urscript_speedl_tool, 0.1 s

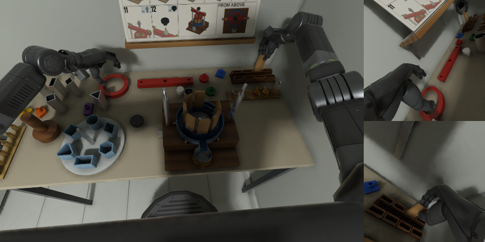R 366 511 646, 0 100 0, -9 0 100, 17, tips 15 31 124, 23 63 125, 6 62 125, -10 41 66, -22 39 59. L -272 473 493, 13 97 22, -50 25 -83, 70, tips 15 -4 124, 23 -89 125, 6 -89 125, -10 -41 65, -22 -39 59. Base. Head -4 57. Camera 624, 0 86 51, 100 0 0

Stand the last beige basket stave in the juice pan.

speedl(in_tool([0.000, 0.000, 0.000, 0.00, 0.00, 0.00]), a=5) # right
rq_move(217) # right
set_thumb([-0.001, 0.027, 0.000]) # right
set_index([0.000, -0.010, 0.000]) # right
set_middle([0.000, -0.015, 0.000]) # right
set_ring([0.000, 0.000, 0.000]) # right
set_little([0.000, 0.000, 0.000]) # right
speedl(in_tool([0.000, 0.000, 0.000, 0.00, 0.00, 0.00]), a=5) # left
rq_move(70) # left
set_thumb([0.000, 0.000, 0.000]) # left
set_index([0.000, 0.000, 0.000]) # left
set_middle([0.000, 0.000, 0.000]) # left
set_ring([0.000, 0.000, 0.000]) # left
set_little([0.000, 0.000, 0.000]) # left
set_base([0.000, 0.000, 0.00])
set_head([0.00, 0.00])
